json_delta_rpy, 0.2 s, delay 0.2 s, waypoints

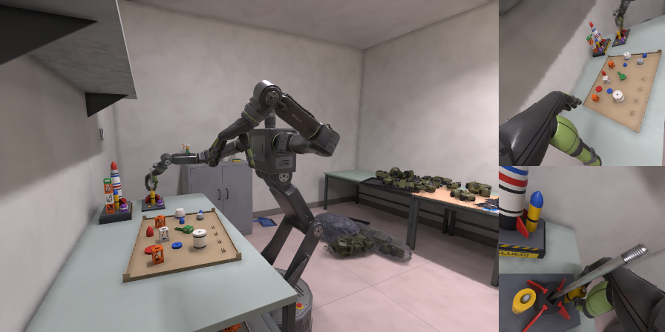R 652 -447 89, 2 0 -100, 81 -58 1, 19, tips 15 28 125, 24 61 126, 7 62 125, -10 43 56, -22 42 51. L 442 500 365, 1 -1 -100, -76 65 -1, 96, tips 15 12 123, 21 -106 124, 4 -106 125, -13 -107 122, -28 -104 102. Base. Camera 686 1138 459, -42 -90 -15, -91 42 0

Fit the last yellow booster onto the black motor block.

{"right": {"position": {"x": -0.2, "y": 0.1, "z": 0.5}, "rotation": {"roll": 0.0, "pitch": -0.6, "yaw": 0.0}, "grip": 0.34, "thumb": {"thumb_x": -0.2, "thumb_y": -7.9, "thumb_z": 0.1}, "index": {"index_x": 0.1, "index_y": 9.4, "index_z": 0.0}, "middle": {"middle_x": 0.0, "middle_y": 8.2, "middle_z": 0.1}, "ring": {"ring_x": -0.1, "ring_y": -0.9, "ring_z": 1.9}, "little": {"little_x": 0.2, "little_y": -1.0, "little_z": 2.0}}, "left": {"position": {"x": 0.1, "y": 0.8, "z": -0.3}}, "base": {"forward": 0.0, "left": -0.1, "turn_left": 0.0}}
